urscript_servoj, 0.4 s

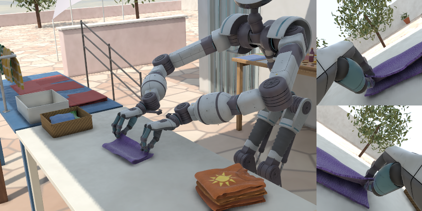R joints 88 40 -85 92 -7 -45 89, 909 -123 43, 55 7 -83, 82 10 56, 0, tips 22 53 153, 31 71 155, 5 63 153. L joints 95 35 -96 96 -6 -67 100, 879 94 41, 55 6 -83, -83 -9 -55, 0, tips 21 -47 153, 30 -67 155, 6 -65 153. Torso joints 450. Base. Camera 1618 1519 747, -47 -83 -30, -86 51 -5
servoj([1.5315, 0.7056, -1.4803, 1.6116, -0.1305, -0.7889, 1.5479]) # right
rq_move(255) # right
set_thumb([0.022, 0.053, 0.153]) # right
set_index([0.031, 0.071, 0.155]) # right
set_middle([0.005, 0.063, 0.153]) # right
servoj([1.6507, 0.6156, -1.6809, 1.6792, -0.0983, -1.1699, 1.7415]) # left
rq_move(255) # left
set_thumb([0.021, -0.047, 0.153]) # left
set_index([0.030, -0.067, 0.155]) # left
set_middle([0.006, -0.065, 0.153]) # left
set_torso([0.450])
set_base([0.000, 0.000, 0.0000])

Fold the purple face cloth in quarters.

servoj([1.5517, 0.7142, -1.4920, 1.6299, -0.0656, -0.8012, 1.5123]) # right
rq_move(173) # right
set_thumb([0.022, 0.029, 0.153]) # right
set_index([0.030, 0.087, 0.154]) # right
set_middle([0.006, 0.087, 0.155]) # right
servoj([1.6710, 0.6223, -1.6876, 1.6962, -0.0400, -1.1711, 1.7237]) # left
rq_move(173) # left
set_thumb([0.021, -0.029, 0.153]) # left
set_index([0.030, -0.087, 0.154]) # left
set_middle([0.006, -0.087, 0.155]) # left
set_base([0.000, 0.000, 0.0001])
